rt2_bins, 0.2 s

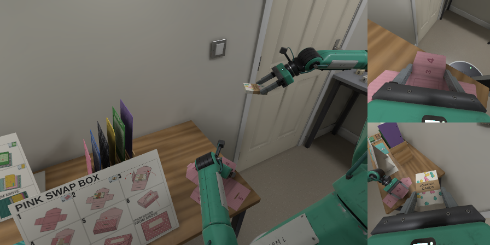R 513 -235 305, 61 50 -62, 64 -77 0, 63. L 489 43 22, 1 -66 -75, -100 -2 0, 85. Base. Camera 203 619 781, 52 -58 -62, -75 -67 -1

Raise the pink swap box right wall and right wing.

0 128 128 128 128 128 128 140 112 129 128 115 128 140 66 128 128 128
